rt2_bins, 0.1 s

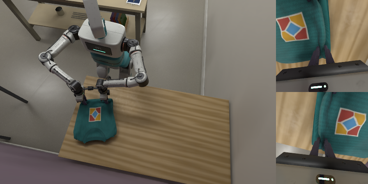R 502 -44 58, 14 5 -99, 93 34 15, 20. L 440 124 58, 15 5 -99, -93 -34 -15, 21. Base. Camera 817 515 1384, -37 -11 -92, -29 96 0

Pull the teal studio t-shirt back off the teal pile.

0 129 128 128 128 125 128 235 129 128 128 129 127 128 234 128 128 128
